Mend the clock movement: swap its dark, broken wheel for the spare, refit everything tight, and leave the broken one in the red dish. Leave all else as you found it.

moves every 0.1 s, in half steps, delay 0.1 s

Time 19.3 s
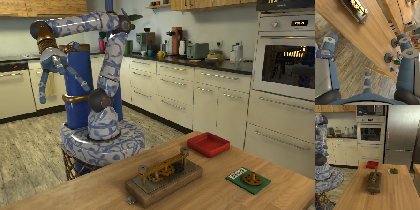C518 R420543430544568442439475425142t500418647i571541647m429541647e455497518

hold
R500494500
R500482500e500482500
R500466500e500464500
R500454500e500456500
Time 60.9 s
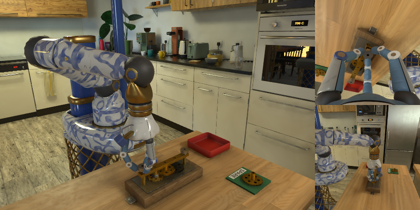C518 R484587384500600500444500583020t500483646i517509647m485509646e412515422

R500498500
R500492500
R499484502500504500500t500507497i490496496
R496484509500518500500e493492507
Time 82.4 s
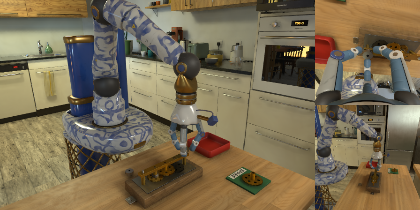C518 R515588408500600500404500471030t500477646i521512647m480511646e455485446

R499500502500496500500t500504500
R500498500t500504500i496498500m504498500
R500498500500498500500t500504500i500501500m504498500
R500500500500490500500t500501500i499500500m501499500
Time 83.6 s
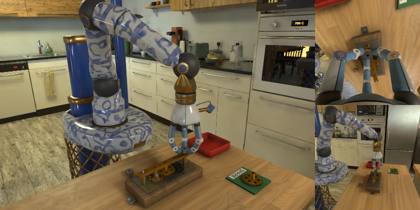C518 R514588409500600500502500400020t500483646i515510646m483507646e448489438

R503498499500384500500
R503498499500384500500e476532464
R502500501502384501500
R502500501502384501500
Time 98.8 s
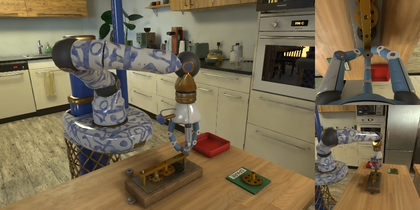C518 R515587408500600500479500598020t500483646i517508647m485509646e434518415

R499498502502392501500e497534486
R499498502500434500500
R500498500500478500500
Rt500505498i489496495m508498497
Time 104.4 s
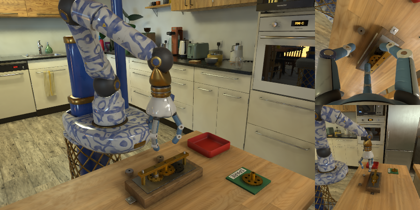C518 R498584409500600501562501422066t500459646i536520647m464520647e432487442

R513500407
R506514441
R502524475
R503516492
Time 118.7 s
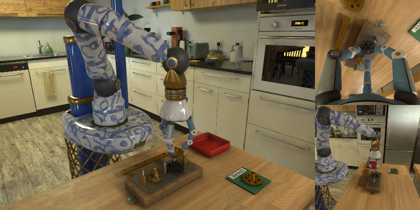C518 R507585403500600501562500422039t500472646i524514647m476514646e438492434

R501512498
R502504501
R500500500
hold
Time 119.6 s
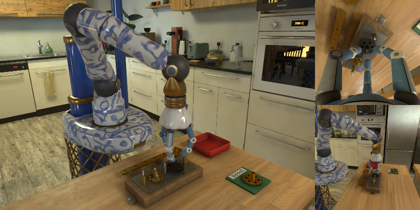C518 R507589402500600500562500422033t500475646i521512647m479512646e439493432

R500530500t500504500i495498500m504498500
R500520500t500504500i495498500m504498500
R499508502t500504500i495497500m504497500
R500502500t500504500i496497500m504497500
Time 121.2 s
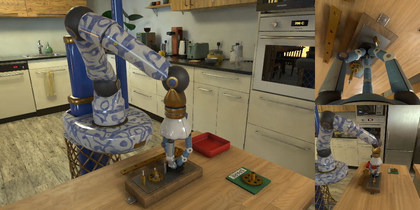C518 R507596402500600500562500422009t500486646i510504647m489506646e440496430

R499470502
R500462500e490492510
R500458500
R500456500
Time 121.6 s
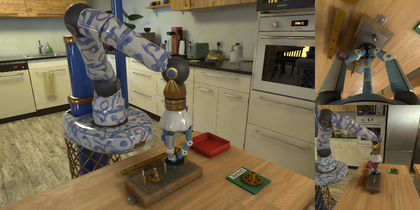C518 R507588402500600500562500422009t500486646i509505647m488506646e438493434

R502456504
R516470523
R532488541
R549502560e530494506
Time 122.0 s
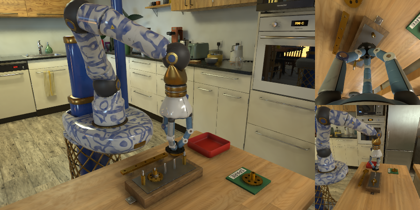C518 R508581404500600500562500422009t500486646i509505647m488506646e438490437

R557510573e537496503
R561512578e544498506
R561512581e549500507
R561512578
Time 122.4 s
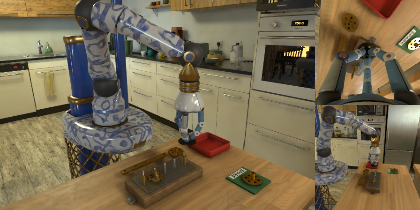C518 R520583420500600499562500422009t500486646i509505647m488506646e447489438

R559512577
R559512577
R559514577
R551524564i491498496e552518499
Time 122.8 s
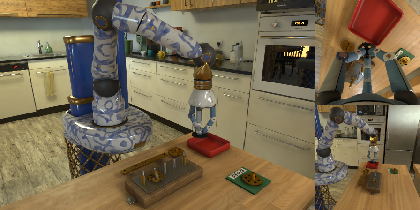C518 R533585437500600500562500422009t500486646i509505647m488506646e459489440

R538534550
R521534526
R506526509
R500512500
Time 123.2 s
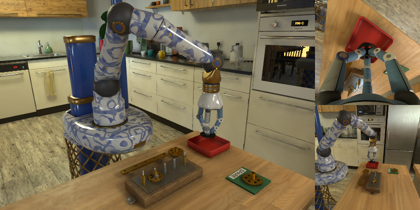C518 R541593448500600500562500422009t500486646i509505647m488506646e469494440

hold
hold
hold
R500510500
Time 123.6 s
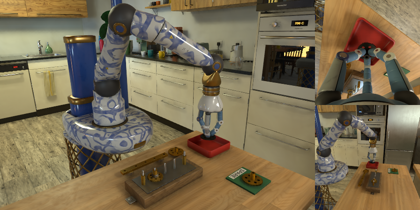C518 R541594448500600500562500422009t500486646i509505646m488506646e470494440

R500524500
R500534500
R498538499
R497530501
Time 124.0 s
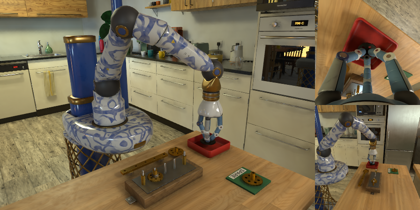C518 R542600448500600500562500422009t500486646i509505646m488506646e471495439

R499520502
R500508500
hold
hold
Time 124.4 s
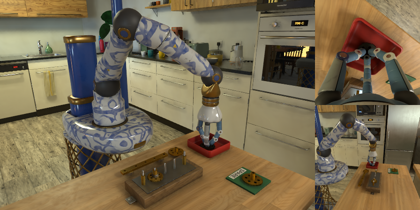C518 R541604448500600500562500422010t500486646i509505647m488507647e473497438

R500500500t500504498i494498497m506496497
Rt500501499i498499499m502499499
Rt500499500i501500500m499500500
Rt500499500i501501500m499501500
Rt500498500i502501500m498501500
R500498500t500497500i502502500m498501500
R500494500t500494500i506504500m495503500
R500490500t500489500i511507500m491506500
R500486500t500490500i512507500m491506500
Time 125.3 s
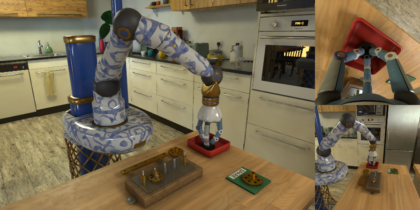C518 R541603448500600500562500422017t500482646i512507647m485508647e473497438

R500482500
R500476500e488494499
R500472500
R499462497
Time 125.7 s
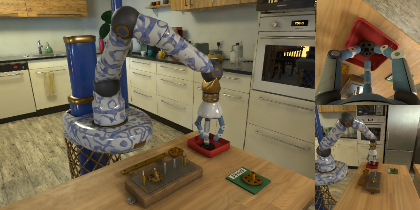C518 R541599448500600500562500422039t500472646i524514647m476514647e471496439

R502454489
R514454466
R524456439
R531472419e509528472
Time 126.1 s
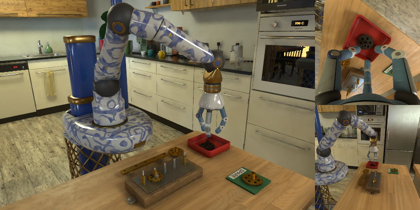C518 R543590445500600500562500422040t500472646i524514647m476514647e469493440

R534490412e518540466
R536498408e526544469
R535496410e528546473
R535496410
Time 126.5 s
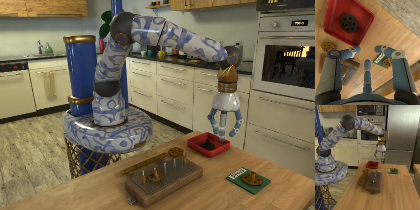C518 R550586426500600501562501422040t500472646i524514647m476514647e472501433

R535498410
R538500409
R537508414
R526530433
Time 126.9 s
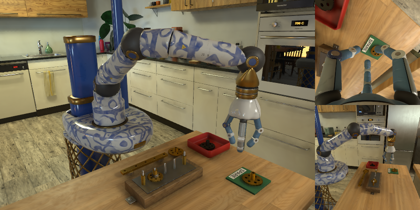C518 R559585403500600501562501422040t500472646i524514647m476514647e484517429

R518548456498500499500
R510544478
R504532491
R501514498
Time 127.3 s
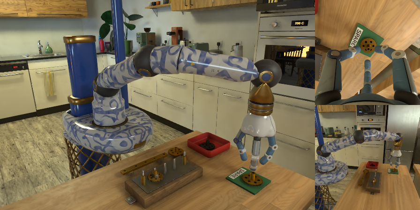C518 R563593395500600501562501422040t500472646i524514647m476514647e489524428

hold
hold
hold
R500508500t500504500i496497500m505497500
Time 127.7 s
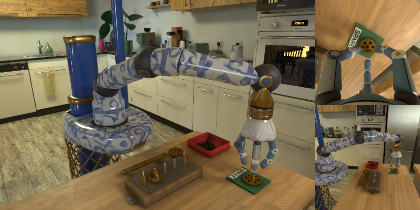C518 R563595395500600500562500422040t500472646i524514647m476514647e489525428

R501518498
R501526498t500504500i495497500
R501530498t500504500i495498500m505497500
R500528500t500504500i495498500m505497500
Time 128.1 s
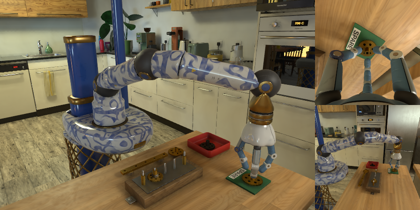C518 R563600395500600500562500422029t500477646i519511647m481511647e489527427

R500518500t500504500i495497500m505497500e497510493
R500508500t500504501i495497500m505497500e496506495
Rt500504501i495497500m505497500e498502499
Rt500505500i495497500m505497500
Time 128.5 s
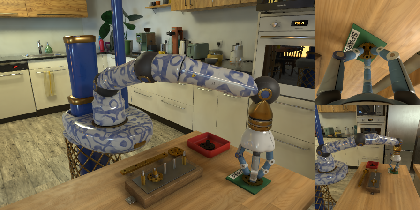C518 R563603395500600500562500422017t500482647i514508647m487508647e489528426

Rt500506500i495497500m505497500
Rt500506500i495497500m505497500
Rt500502499i497498498m503498498
Rt500504497i493496495m507496495
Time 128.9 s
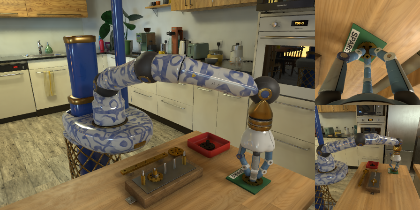C518 R563603395500600500562500422010t500486648i511507648m489506648e489528426

Rt500506495i490494493m510494493
Ri491495495m509495495
Rt500506497
Ri492496496
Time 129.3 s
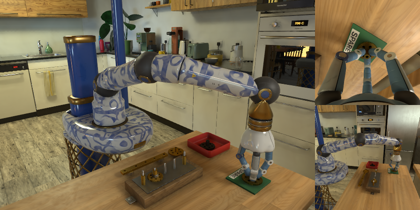C518 R563603395500600500562500422009t500486646i510506646m490505647e489528426

R500494500
R500488500
R500480500
R499474502
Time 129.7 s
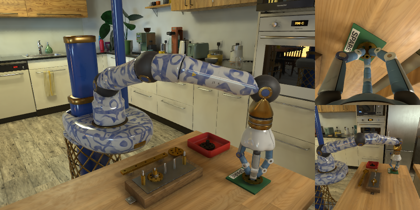C518 R563601395500600500562500422009t500486646i511506646m490505647e489528427

R497464501
R492454502
R475442505
R452436506
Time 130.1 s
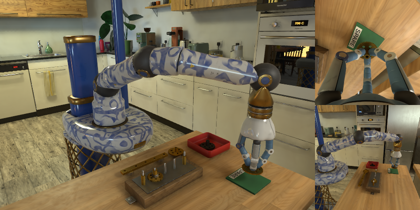C518 R561591395500600500562500422009t500486646i511506646m490505647e486521428

R428450509e425436490
R412470512e410438490
R406484513e407440497
R403490514e412444505
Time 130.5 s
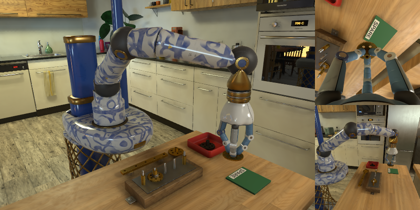C518 R545584397501600499562499422009t500486646i511506646m490505647e472510426

R403492514e414450512
R401492514e417454519
R402492516e422456526
R405494515e426460530
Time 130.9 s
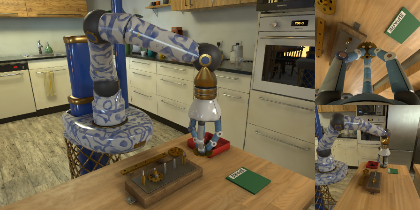C518 R521582400501600499562499422009t500486646i511506646m490505647e449496431

R414504512e438470528
R431514509e452480521
R461520505e476494508
R484522502e492504497
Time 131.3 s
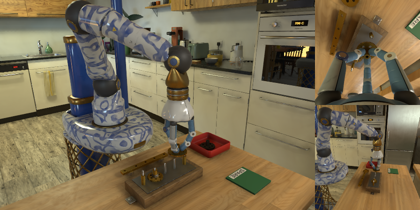C518 R507584402501600500562500422009t500486646i511506646m490505647e439491435

R497514501e501506496
Re502502497
hold
hold
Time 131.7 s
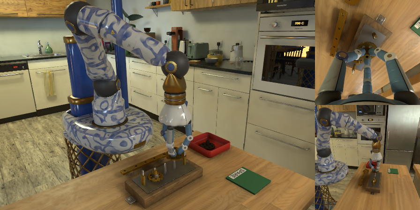C518 R506586402500600500562500422009t500486646i511506646m490505647e438492434

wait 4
R499500497
R499502497
R498504499
R500504500
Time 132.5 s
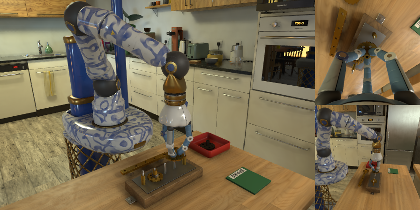C518 R506587402500600500562500422009t500486646i511506646m490505647e439492434

R500506500
R500510500
R500510500
R500510500
